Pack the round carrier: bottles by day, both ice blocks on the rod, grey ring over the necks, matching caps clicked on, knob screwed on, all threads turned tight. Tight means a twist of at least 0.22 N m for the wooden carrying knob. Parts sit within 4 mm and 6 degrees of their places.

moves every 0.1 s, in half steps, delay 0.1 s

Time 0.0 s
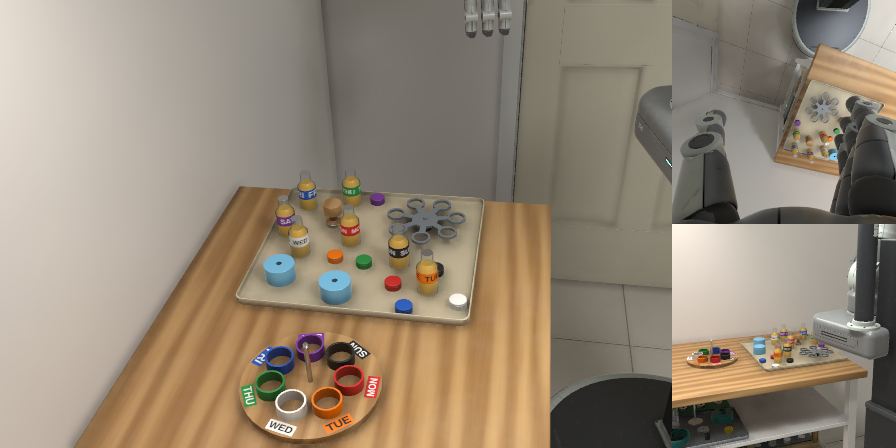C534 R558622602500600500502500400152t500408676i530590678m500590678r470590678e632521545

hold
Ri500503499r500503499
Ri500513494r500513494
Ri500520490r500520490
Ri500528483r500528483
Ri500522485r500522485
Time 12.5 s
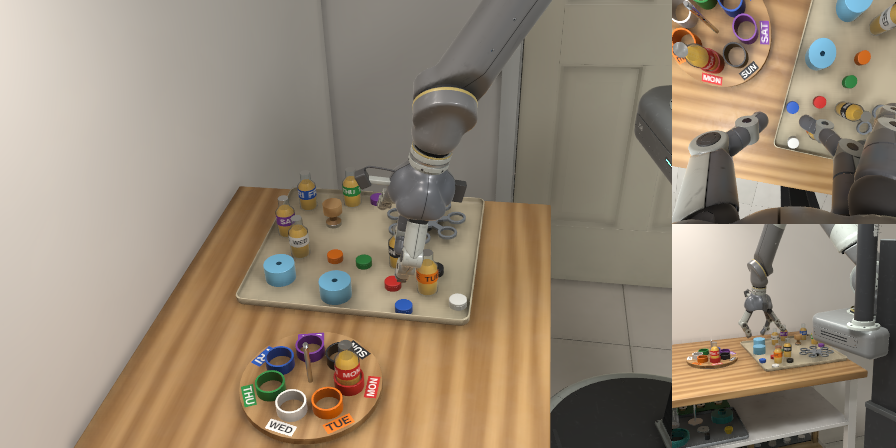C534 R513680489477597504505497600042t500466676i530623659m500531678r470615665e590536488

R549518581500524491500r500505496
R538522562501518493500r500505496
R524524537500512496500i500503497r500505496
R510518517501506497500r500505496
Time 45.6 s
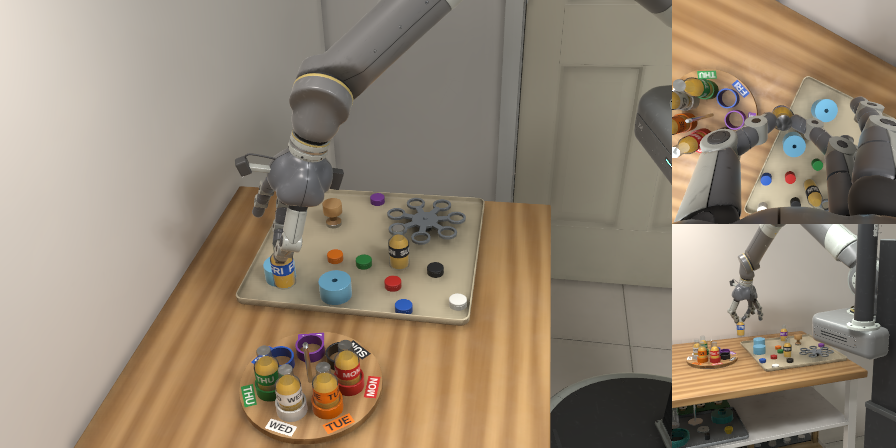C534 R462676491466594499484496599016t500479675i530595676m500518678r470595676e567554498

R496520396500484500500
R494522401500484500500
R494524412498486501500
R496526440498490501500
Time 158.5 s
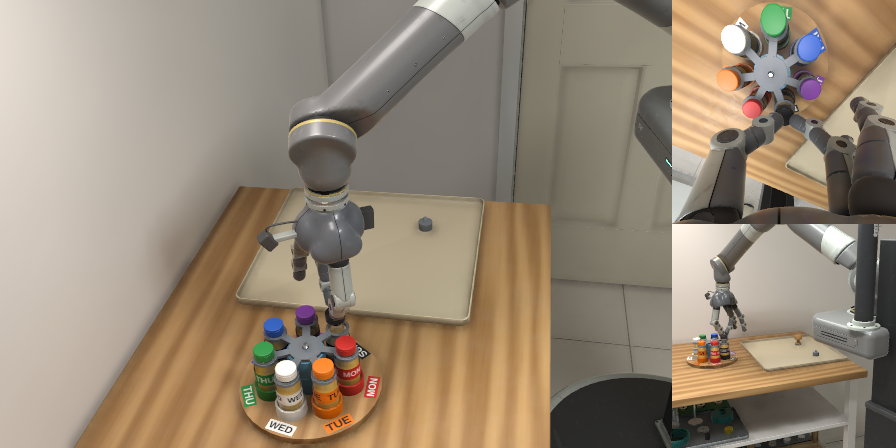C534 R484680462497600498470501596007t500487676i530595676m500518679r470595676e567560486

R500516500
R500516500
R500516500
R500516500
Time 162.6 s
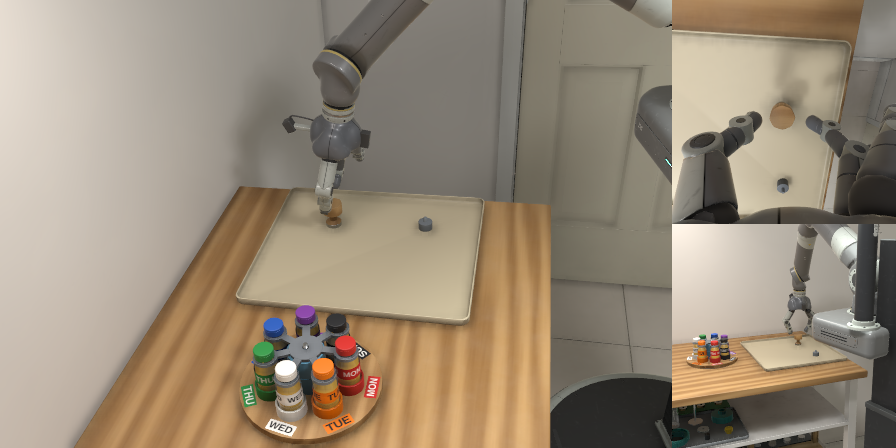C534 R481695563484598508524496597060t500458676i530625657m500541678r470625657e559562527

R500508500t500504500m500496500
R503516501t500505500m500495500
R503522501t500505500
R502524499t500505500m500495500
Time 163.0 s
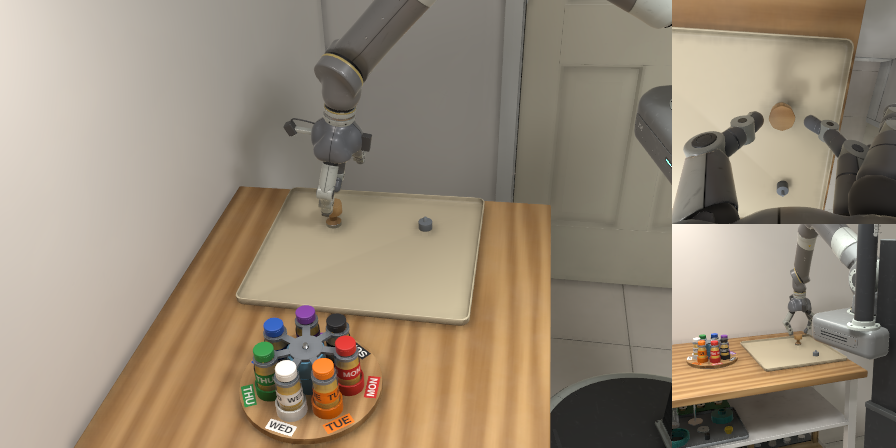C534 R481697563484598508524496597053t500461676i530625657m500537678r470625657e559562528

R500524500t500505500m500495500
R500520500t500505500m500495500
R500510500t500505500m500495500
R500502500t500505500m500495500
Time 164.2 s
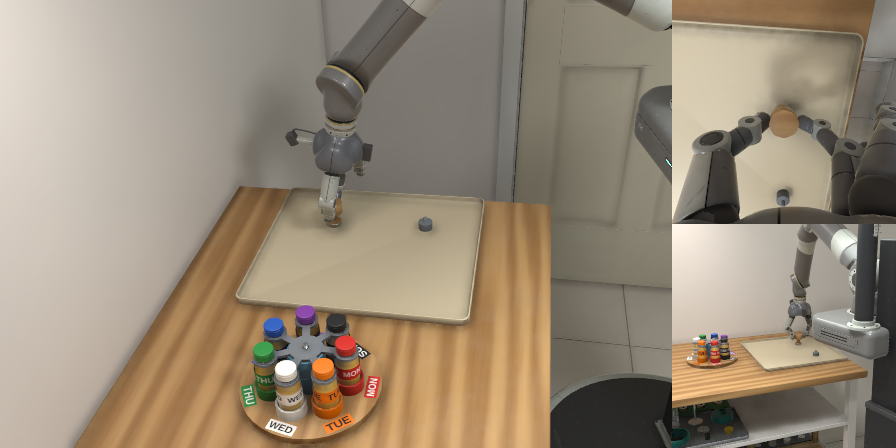C534 R481702563484598508524496597034t500470675i530618663m500527677r470618663e557566528

R500496500i500492506r500493505
R499484498i500492505
R500470491i500492505
R498456468500496500500i500493504r500501499
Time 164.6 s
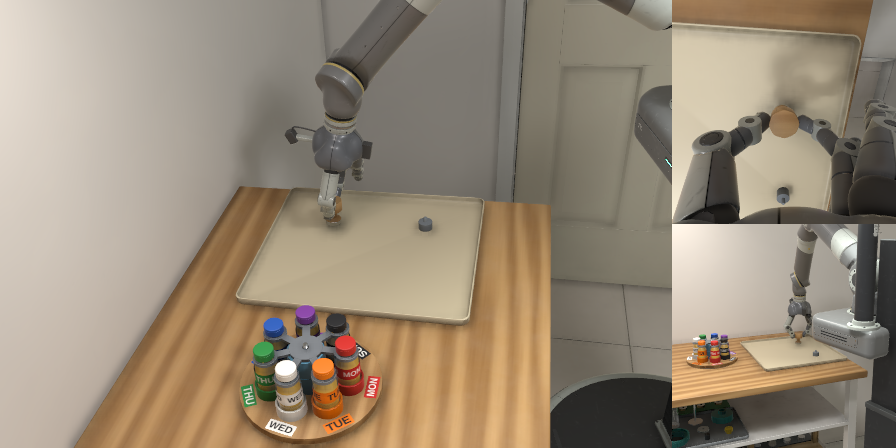C534 R481700563484598508524496597034t500470675i530608670m500527677r470606671e558565528

R496450440500490500500i500493504
R494452417502486499500
R493462404502486499500i500495502
R492470398499484498500
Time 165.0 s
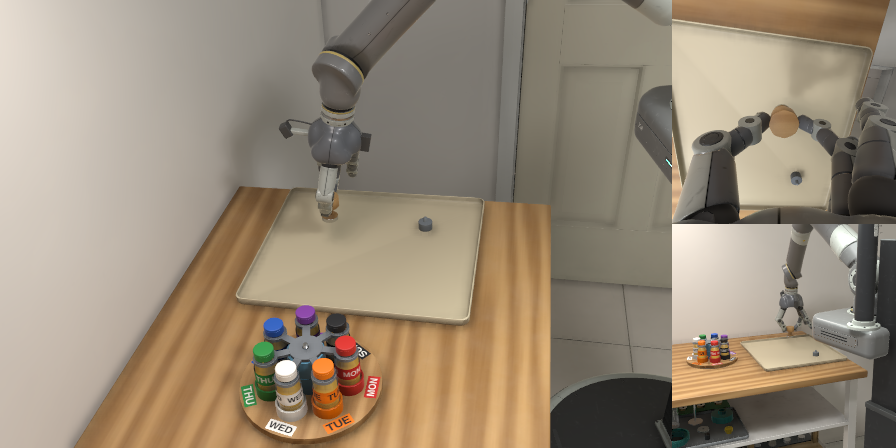C534 R480690549483598508516495599034t500470675i530600674m500527677r470603673e562558521

R492474398499484498500i500497501
R493474400500484500500i500496501
R494474397500484500500
R494476397499484498500
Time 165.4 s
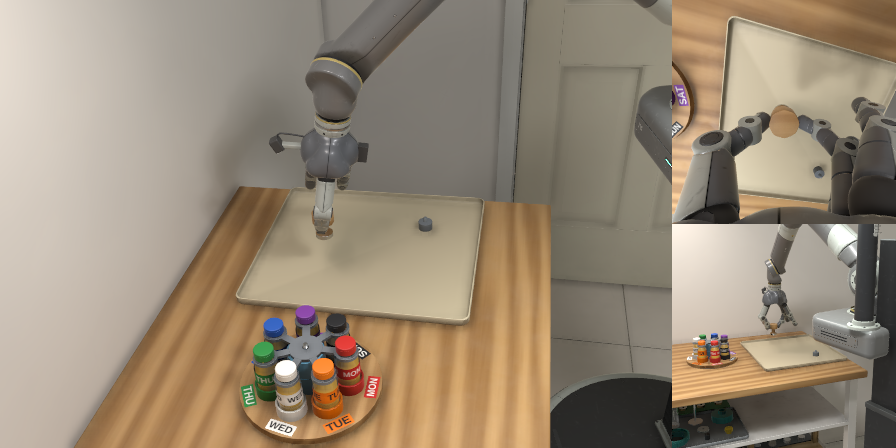C534 R478684526483598505504495600034t500470675i530595676m500527677r470603674e565554510

R492476398499484498500
R489476397500484500500e511496466
R491476396500482500500
R492476398498482501500
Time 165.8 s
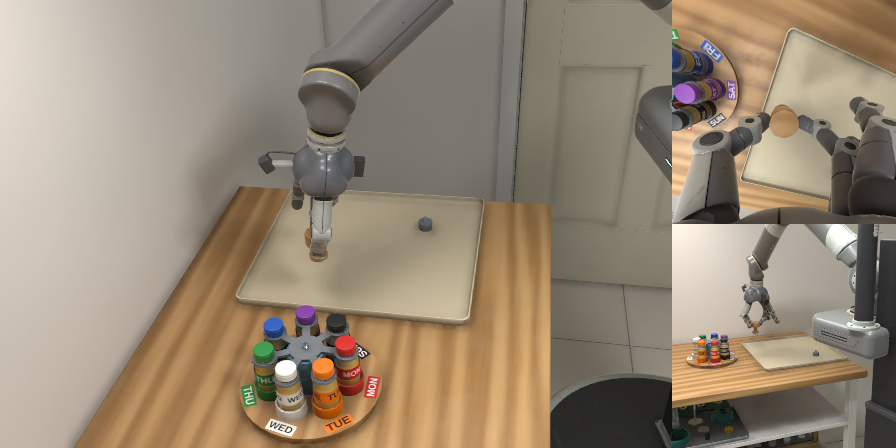C534 R476679503483598503492495600034t500470675i530594676m500527677r470603674e568552501

R494476397498484501500
R492476398500484500500
R493480395500484500500
R493484395500484500500
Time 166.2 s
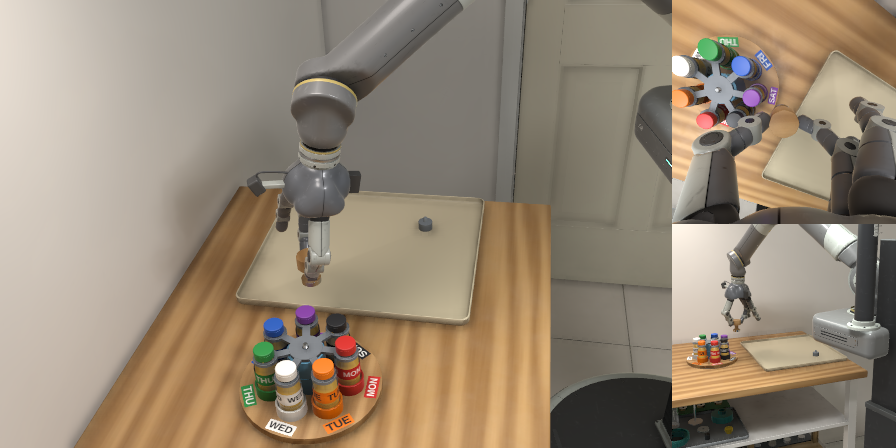C534 R474673480482598501479495598034t500470675i530594676m500527677r470603674e570553492

R492490398500484500500
R493502404498484501500
R494516417498486501500
R495524447
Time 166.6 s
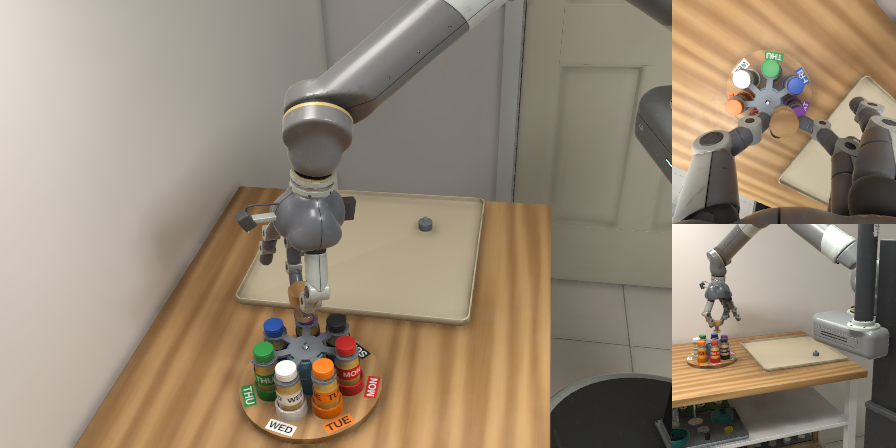C534 R473673458482598499467495594034t500470675i530594676m500527677r470603674e569558484

R498526477500496500500
R499516494
hold
R500498500498500501500
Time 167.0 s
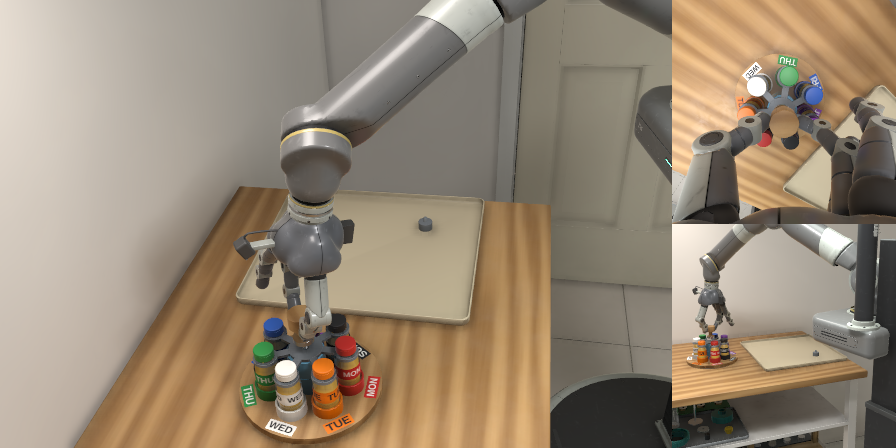C534 R472677452482598498465495593034t500470675i530594676m500527677r470603674e567563480

hold
R501500502
R503506501
R502512499501500502500
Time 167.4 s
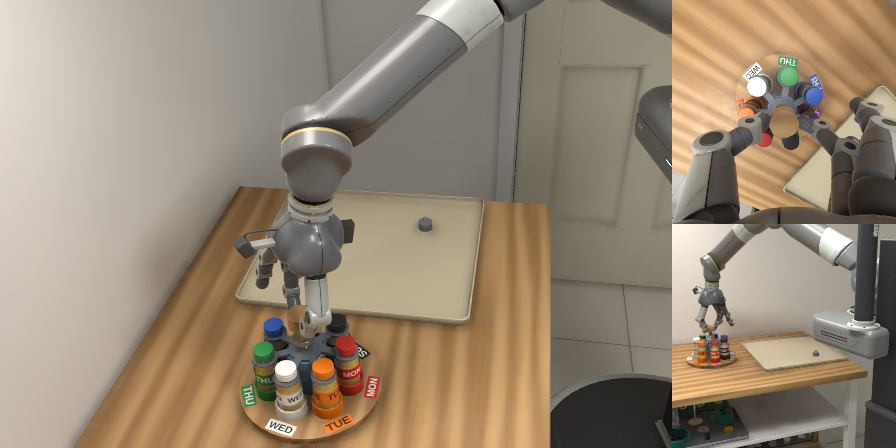C534 R472677452482598498465496593034t500470675i530594676m500527677r470603674e567563480

R502516499
R500514500500502500500
R500506500500516500500
R500506500500530500500
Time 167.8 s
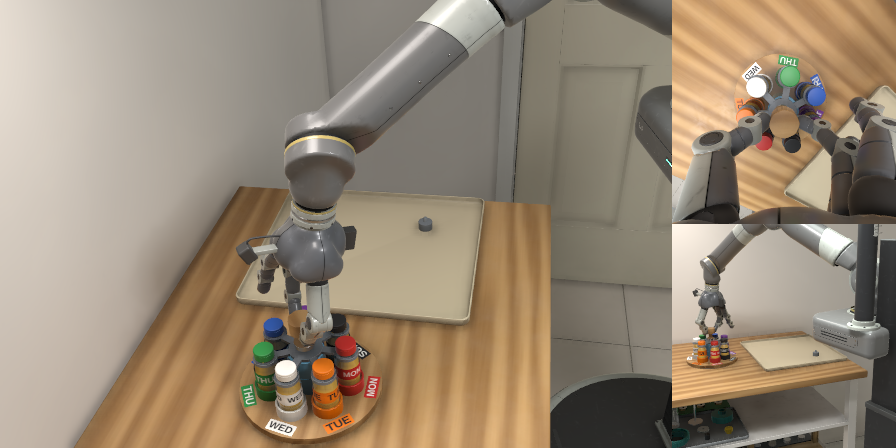C534 R472679452481598498467495594033t500470675i530594676m500527677r470603674e567563480

R500506500502536499500
R501504497502534499500
R499496498500520500500
R498490501
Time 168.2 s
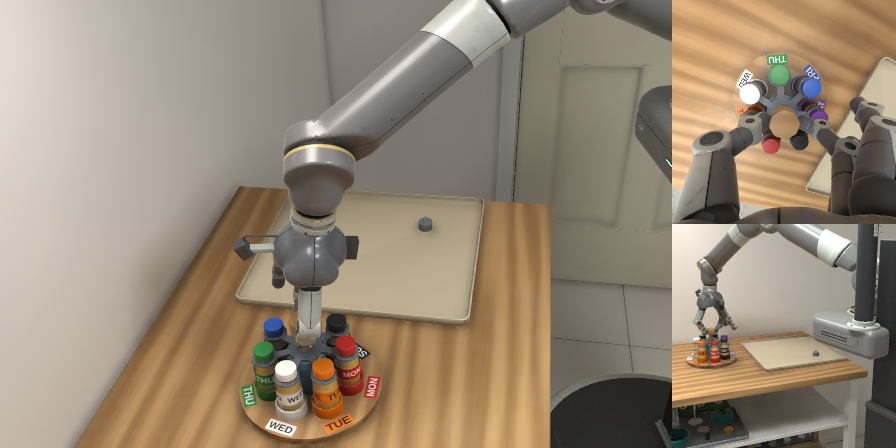C534 R472680452482598503491495599033t500471675i530594676m500528678r470603674e568566475

hold
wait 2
R501498502
hold
hold
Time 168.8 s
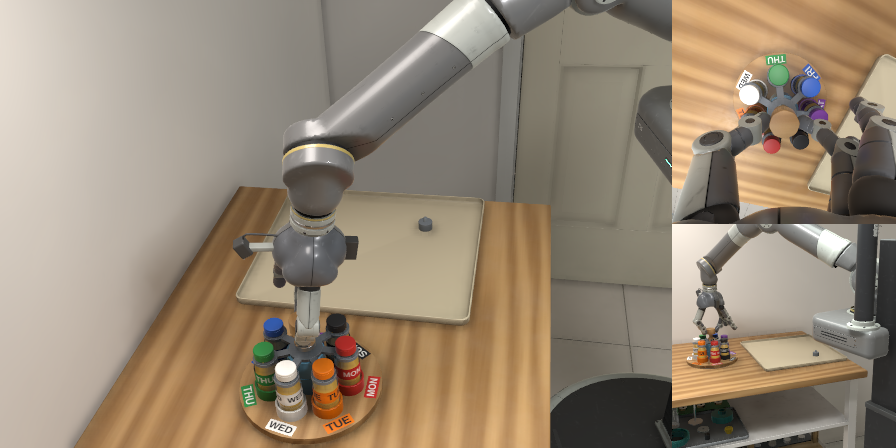C534 R472680452482598503491495600034t500471675i530594676m500527678r470603674e569566474

R500498500
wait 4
R500496500t500509498m500484495r500504498
R500492500500502500500t500503500m500495499r500501499
Rt500499500m500501500r500499500
Rt500498500m500502500r500499501
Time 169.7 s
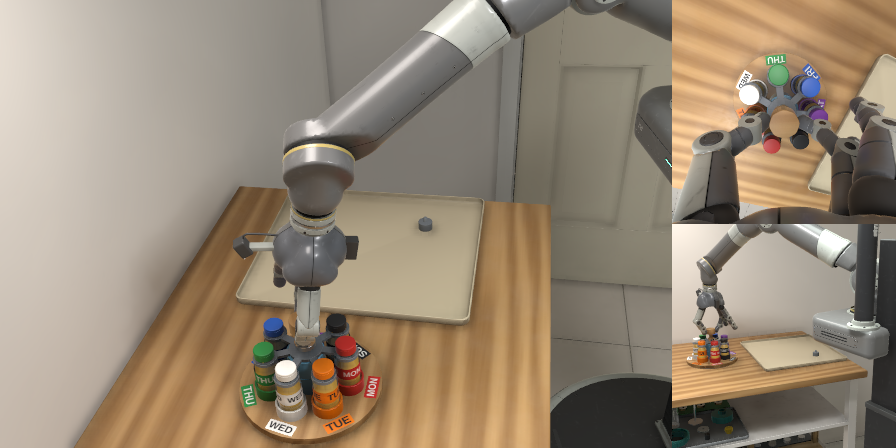C534 R472680452482598503492495600035t500470676i530594676m500528678r470604673e569566474

R500496500t500497499m500503499r500496502
R500500500t500497500m500503500
R500502500500498496500i500504498r500501500
R501502502498494490500t500498500i500512494m500502500r500509495
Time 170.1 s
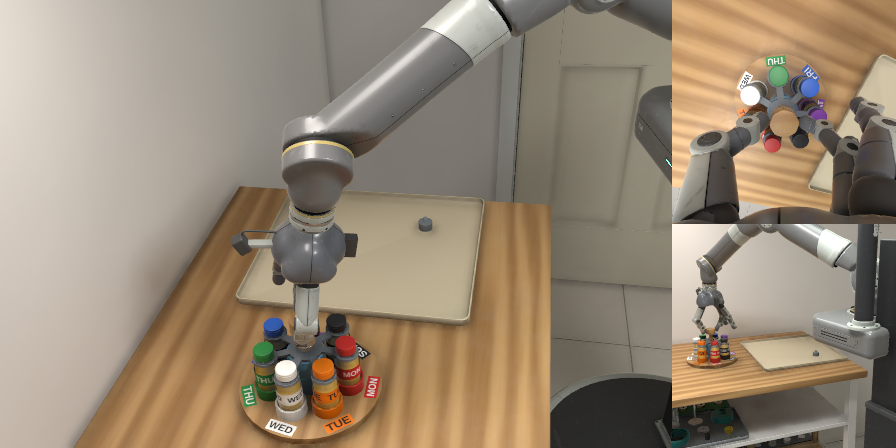C534 R472679452482598503492495600041t500467675i530594676m500531678r470600675e569565474

R497504504496492482500t500498500i500516491r500516489
R495504504496492478500i500521488m500501500r500511492
R496504502498492481500i500514491r500513489
R499502498498490486500i500511492
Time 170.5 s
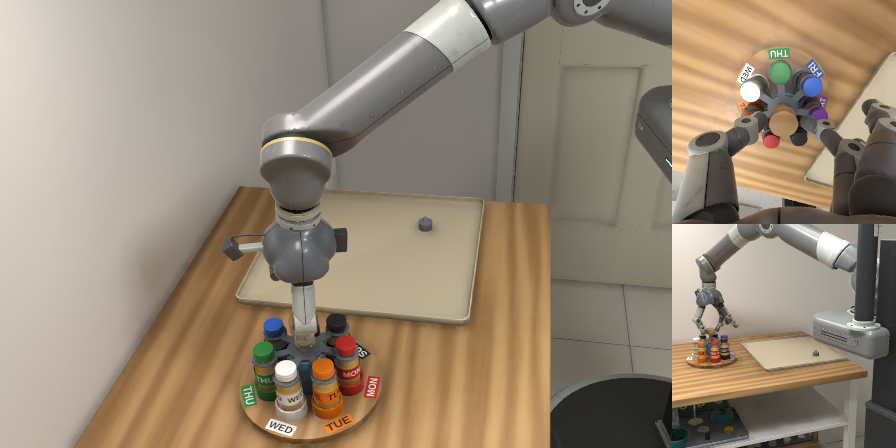C534 R472679453494600501487498599044t500465676i530610667m500533678r470610669e563571478

R500500500499476494500i500508494r500512490
R499500503499456498500r500508493
R501500502500430500500i500504497r500505496
R500500500500410500500
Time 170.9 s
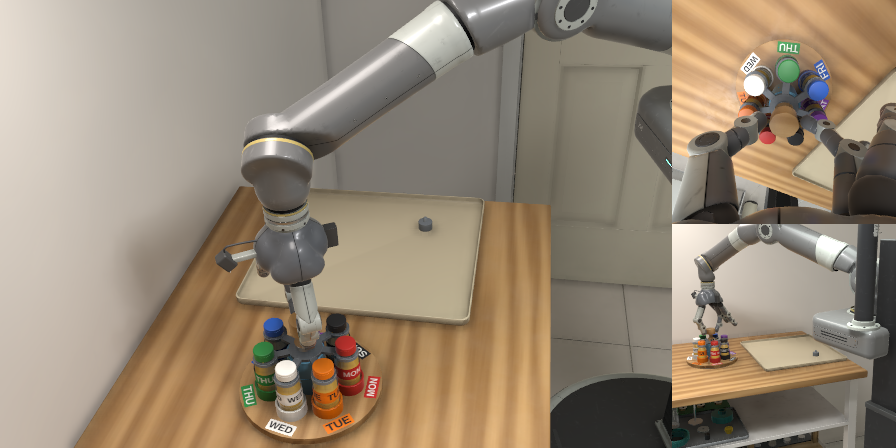C534 R472680452500600500467500594045t500465676i530623658m500533678r470617664e560575480

R500500500500400500500
R500500500500400500500r500505496
R500500500500400500500r500505496
R500498500499400498500r500505496
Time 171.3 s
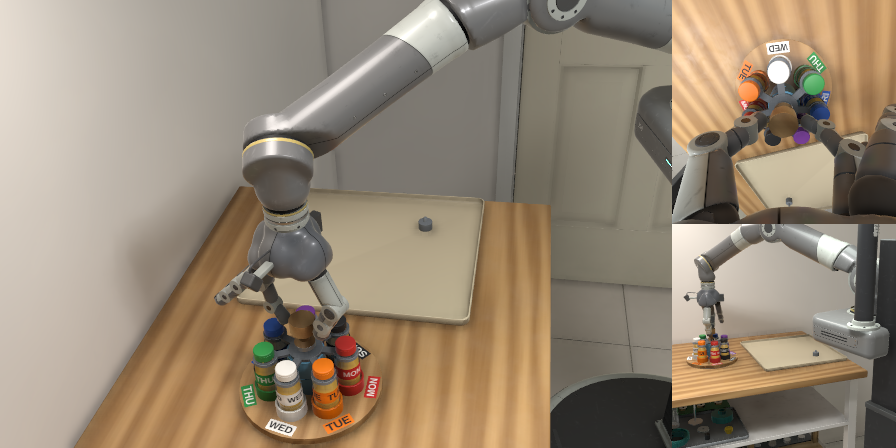C534 R472680452500600500412500548045t500465676i530625657m500533678r470620662e558575484

R501500502500400500500r500503497
R501500502500400500500
R500500500500400500500
R500500500500402500500
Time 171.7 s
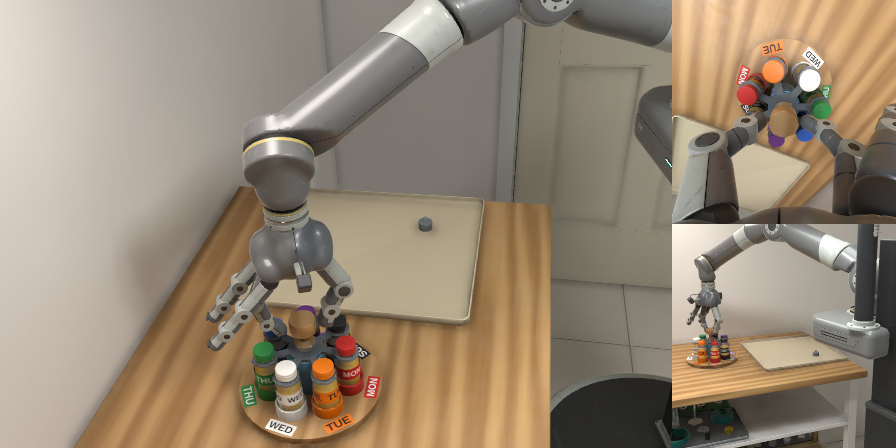C534 R472680452500600500404500472045t500465676i530625657m500533678r470624658e557575489

R500500500500402500500
R500498500500400500500
R500498500500400500500
R500500500500400500500
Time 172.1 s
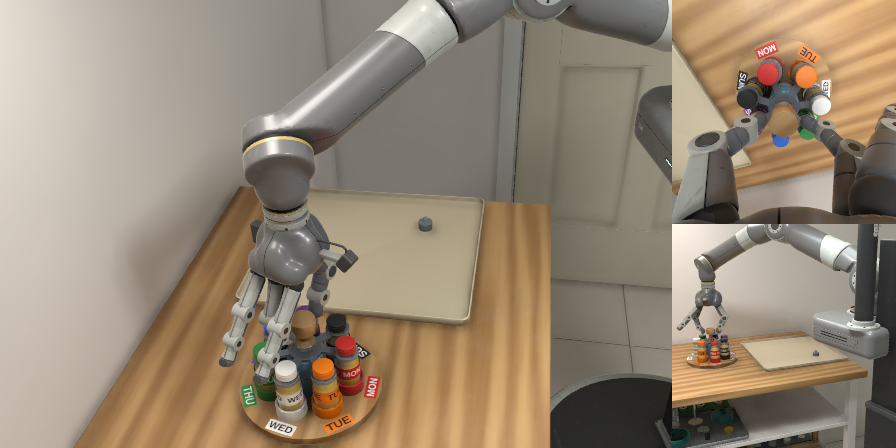C534 R472680452500600500451500413045t500465676i530625657m500533678r470625657e555576493

R500500500500400500500
R500500500500400500500
R500500500500402500500
R500500500500402500500
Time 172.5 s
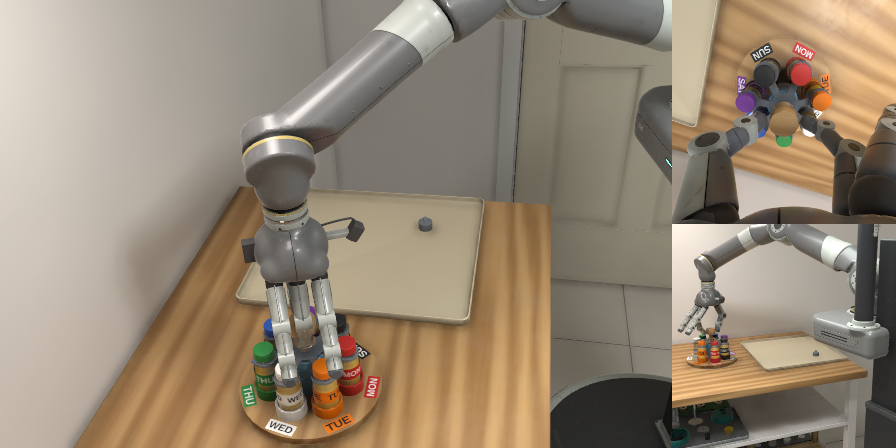C534 R472680452500600500526500404045t500465676i530625657m500533678r470625657e554577497

R501500502500400500500
R500500500500404500500
R500500500500422500500
R500500500500444500500
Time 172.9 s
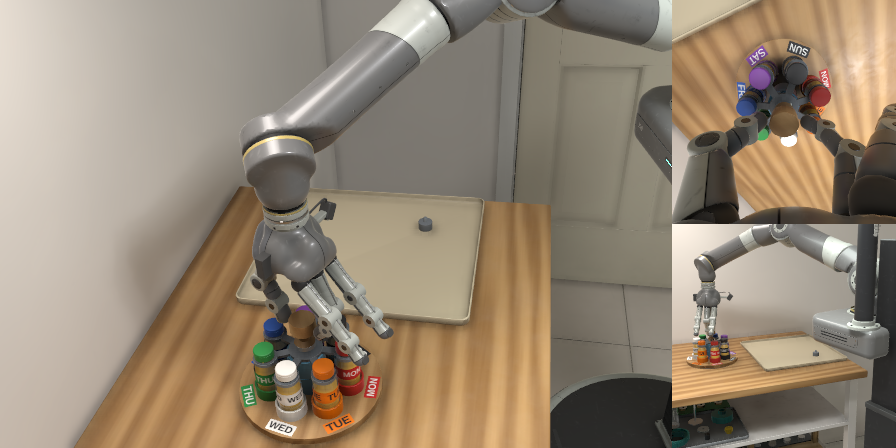C534 R472680452500600500586500448045t500465676i530625657m500533678r470625657e552578500

R500500500500472500500
R500500500500492500500
hold
hold
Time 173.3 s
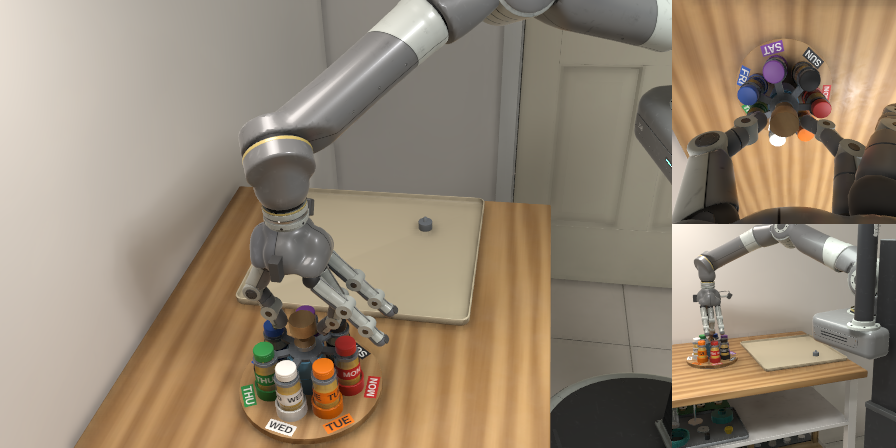C534 R472680452500600500596500473045t500465676i530625657m500533678r470625657e552579501

Rt500503500m500496500
Rt500504500m500495500
Rt500504500
Rt500504500m500495500
Rt500504500m500501500
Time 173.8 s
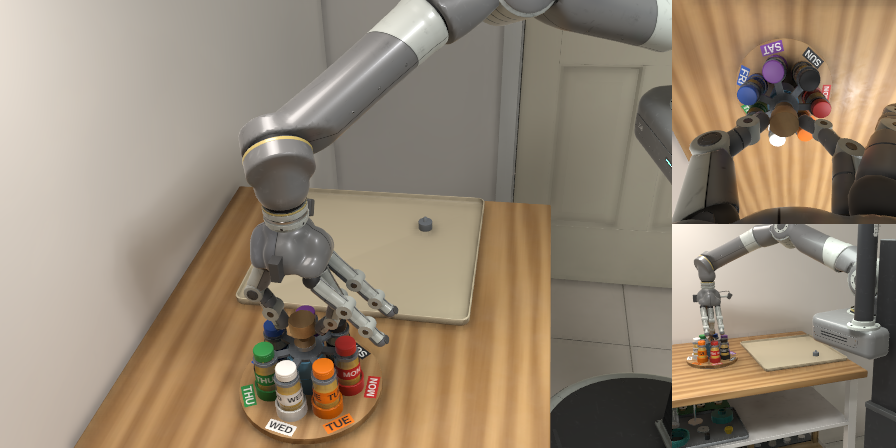C534 R472680452500600500596500473037t500469676i530625657m500529678r470625657e552579500

Rt500499500m500499500
Rt500504499i500499501m500492498r500498502
Rt500508498i500495504m500483495r500493506
R500500500500504500500t500512496i500491508m500480493r500493506
R498498501500522500500r500492506
R498498501501544502500t500512497i500492506m500481494r500492506
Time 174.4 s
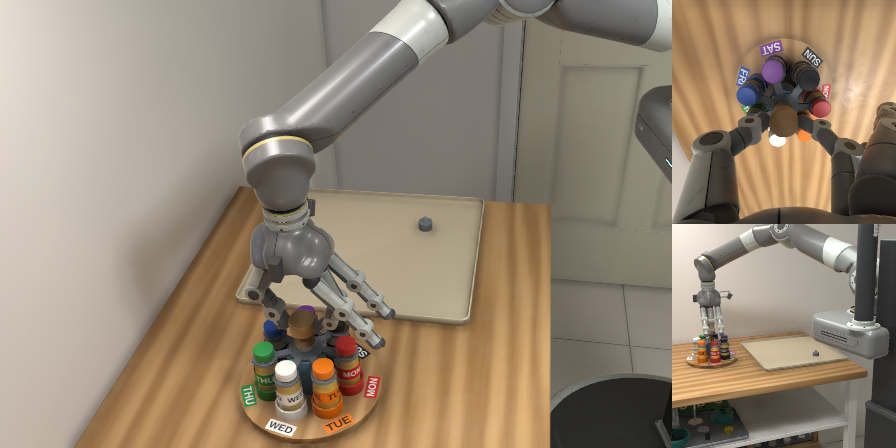C534 R472680452500600500595499469034t500470675i530619662m500527678r470619662e552579500

R500498500501570502500i500492506r500492506
R500498500500590500500i500492506m500480494r500492505
R500500500500598500500i500492505r500492505e504496494
R500500500500598500500i500496502r500492505
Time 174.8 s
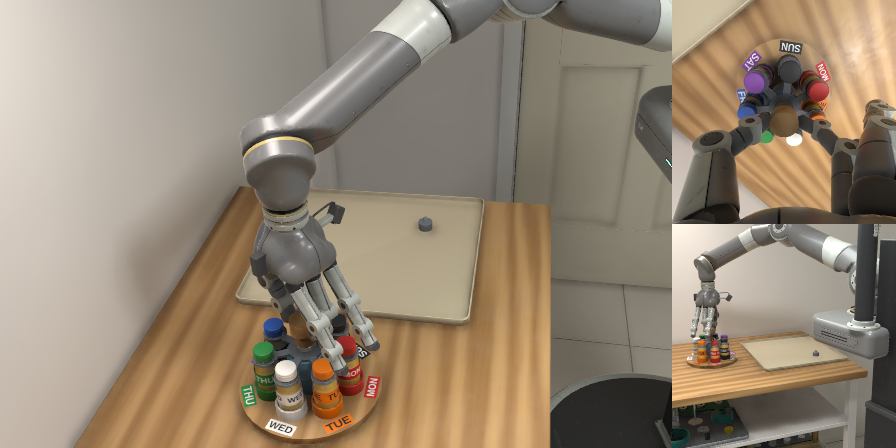C534 R472680452500600500563500422034t500470675i530610669m500527678r470609669e553578498

R500500500500598500500r500492505
R500500500500598500500i500496502r500492504
R501500502500598500500i500494503m500481494
R501500502500598500500i500493504r500496502
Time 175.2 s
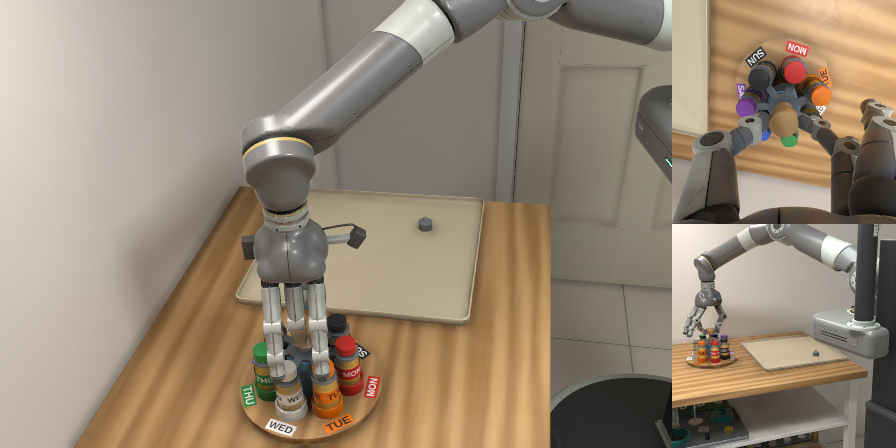C534 R472680452500600500492500400034t500470676i530604672m500527678r470599674e554577496

R500500500500600500500i500495503r500496501
R500500500500602500500i500495502r500497501
R501500502500604500500
R500500500501604502500
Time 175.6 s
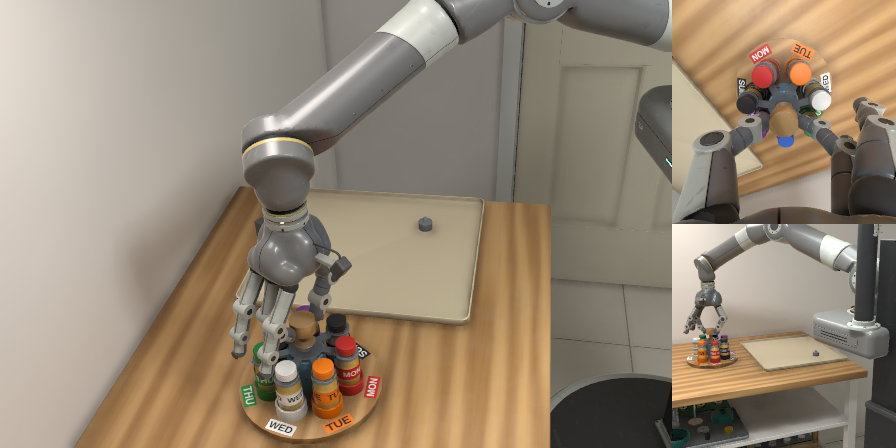C534 R472680452500600500424500435034t500470676i530597676m500527678r470595676e555576492

R500500500501602502500i500498501
R500500500500602500500
R500500500500602500500
R500500500500602500500
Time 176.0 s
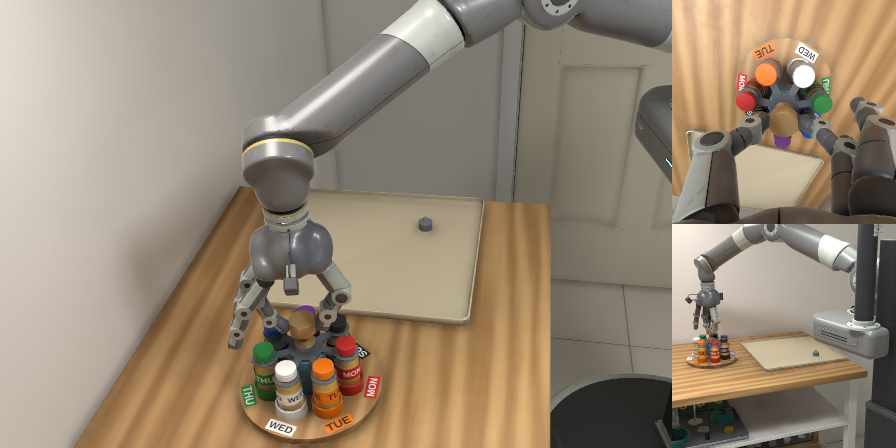C534 R472680452500600501400500509034t500470676i530595676m500527678r470595676e557575487

R500500500500604500500
R500502500501604502500
R500502500501602502500
R500502500500602500500
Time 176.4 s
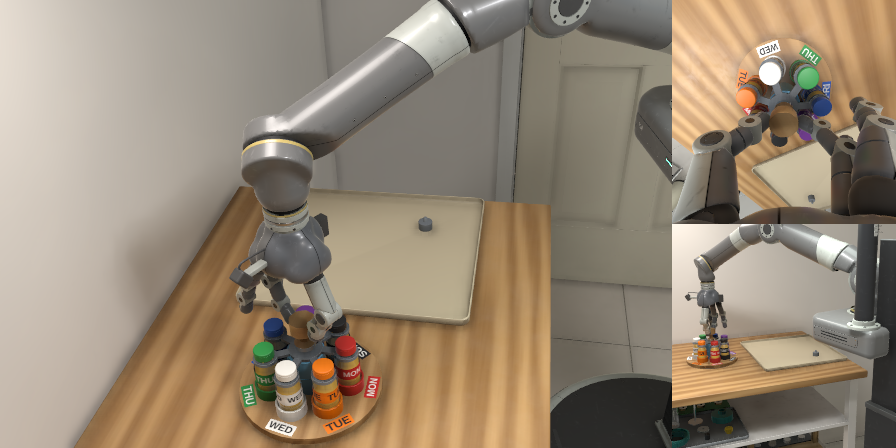C534 R472680452500600501437499578034t500470676i530594677m500527678r470595676e559575482

R500502500500604500500
R500502500501604502500
R500502500501602502500
R501502502500602500500
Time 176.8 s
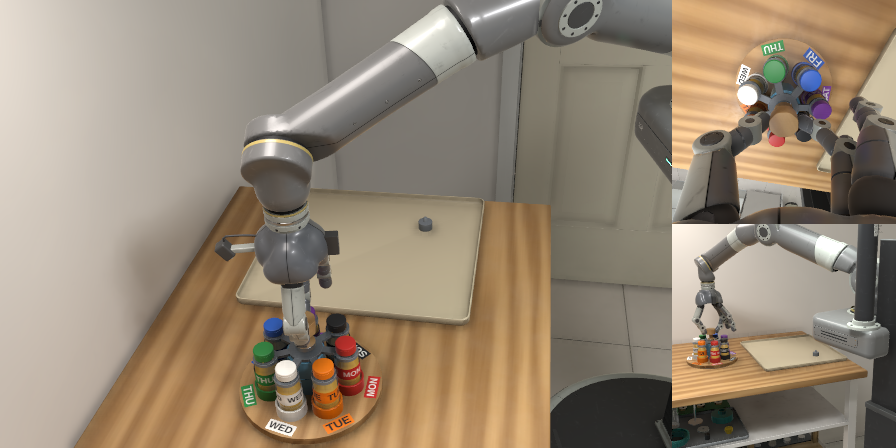C534 R472680452500600500512500599034t500470676i530594677m500527678r470595676e561576477

R501502502500604500500
R500502500500604500500
R500502500501588502500
R501502502500566500500
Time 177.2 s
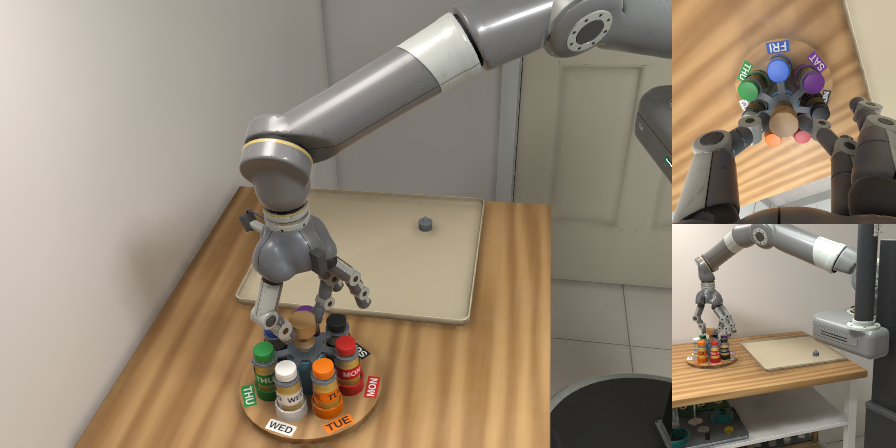C534 R472680452500600500579500561034t500470676i530594677m500527678r470595676e563578472

R501502502500540500500
R500502500502516499500
hold
hold
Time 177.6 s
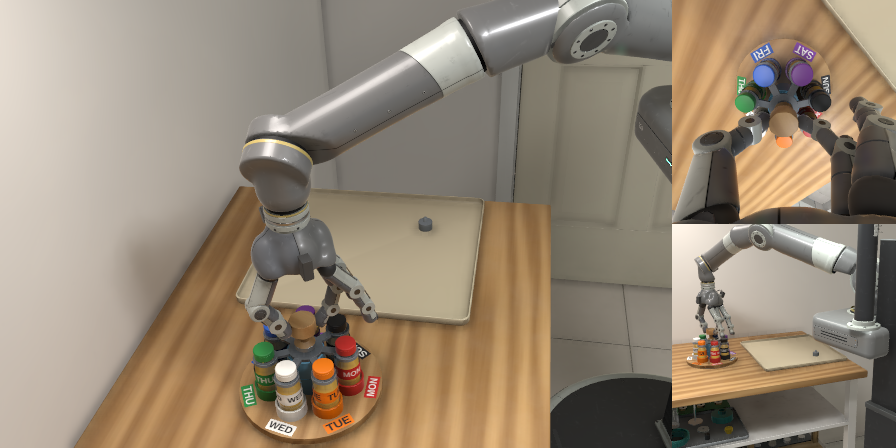C534 R472680452500600500592500539034t500470676i530594677m500527678r470595676e564579470

R501502502t500509497m500487496
R501502502500500500500t500503499m500496499
Rt500499500m500501500
R501502502500496500500t500498500m500502500
R501502502500478500500t500497500m500503500
R500500500500454500500t500496500m500504500
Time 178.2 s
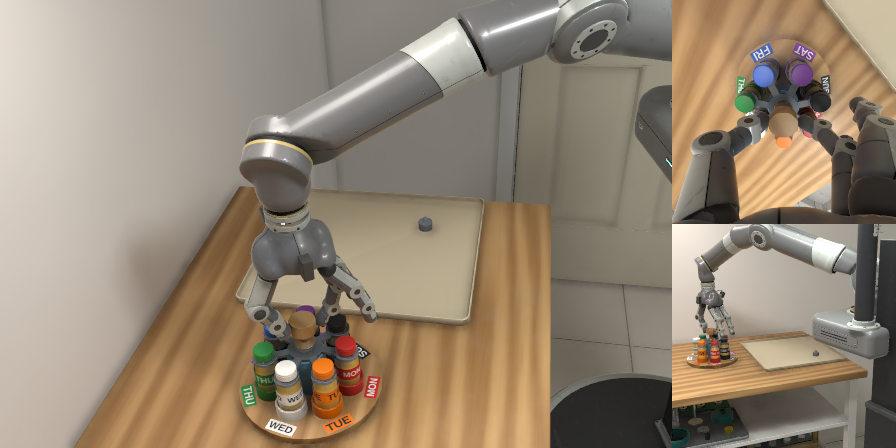C534 R472680452500600500592500540037t500468676i530594677m500529678r470595676e564579470

R500498500500426500500
R500498500500406500500i500502499r500502499
R500498500500398500500i500516491r500515492
R500498500499396498500i500517491m500501500r500520489
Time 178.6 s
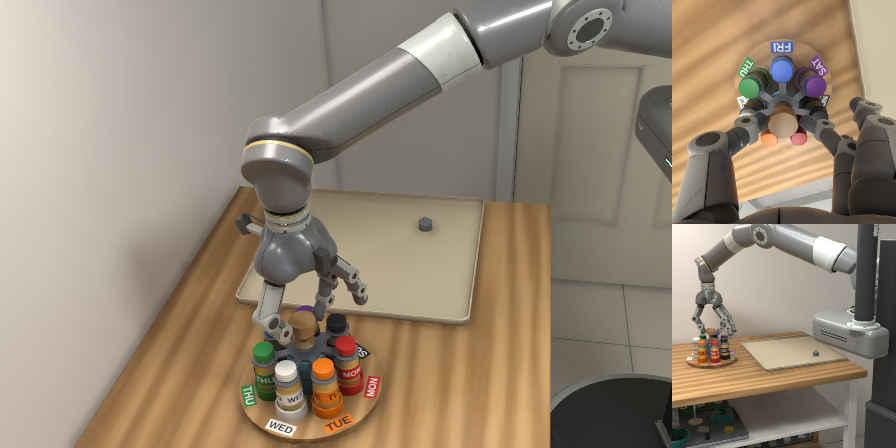C534 R472680452500600501559500581044t500465676i530595677m500532678r470595676e563577473

R500500500499396498500i500516490r500520488
R498500501500398500500i500516489r500516489
R500498500500398500500i500513490r500510492e489492529
R500498500500398500500i500510492r500506494
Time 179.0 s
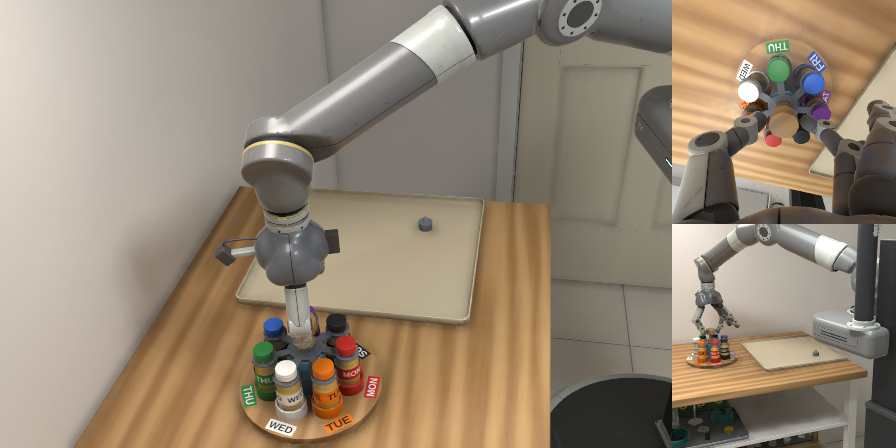C534 R472680452500600501483499599045t500464676i530615665m500533678r470618663e561576478

R501498502499398498500
R502500499499398498500i500504497r500505496
R500500500500396500500r500505496
R501500502500396500500i500501498
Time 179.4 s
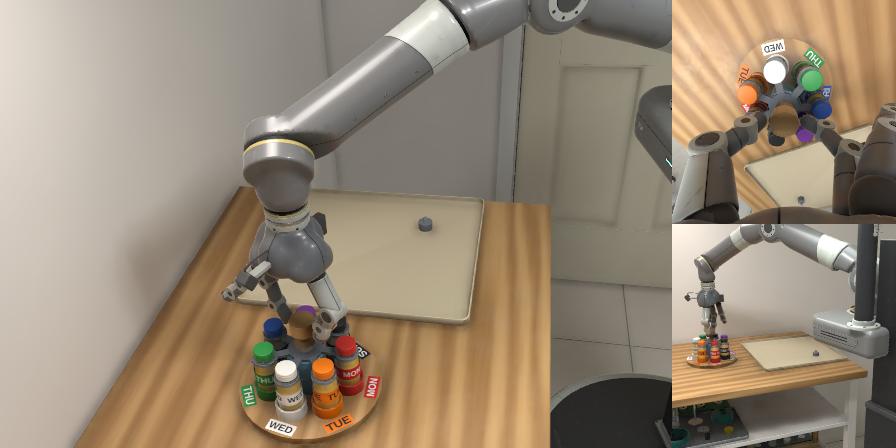C534 R472680452500600500417500556046t500464676i530623658m500533678r470620661e559575484

R500500500499398498500i500501499r500503497
R500500500499398498500
R501500502500398500500
R500500500500398500500
